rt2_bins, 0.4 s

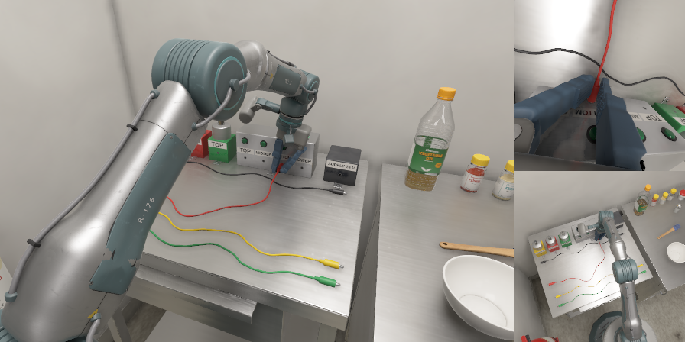R 649 -290 36, 7 18 -98, 32 93 20, 10. Base. Camera -136 -248 481, 86 2 -50, 2 -100 0

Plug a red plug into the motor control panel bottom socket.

0 132 127 128 128 128 128 255 128 128 128
